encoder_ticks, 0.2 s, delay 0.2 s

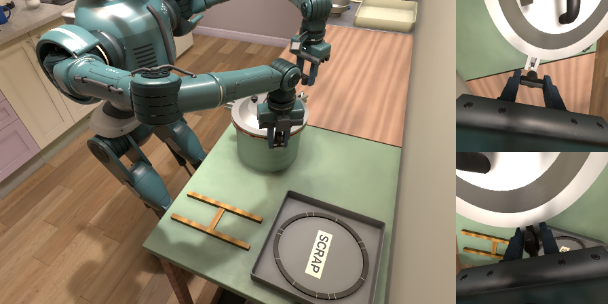R joints 98 15 -106 81 -80 78 124, 503 -40 920, 1 -1 -100, 87 50 0, 29. L joints 102 40 -98 90 99 -90 113, 504 197 989, -1 1 -100, -90 44 1, 38. Torso joints 374. Base. Camera 671 -633 1486, -34 63 -70, 90 44 -5
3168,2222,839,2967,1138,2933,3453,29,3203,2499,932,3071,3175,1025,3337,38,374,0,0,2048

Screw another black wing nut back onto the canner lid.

3167,2221,839,2966,1138,2933,3452,0,3199,2498,912,3079,3171,1049,3342,29,376,0,0,2048
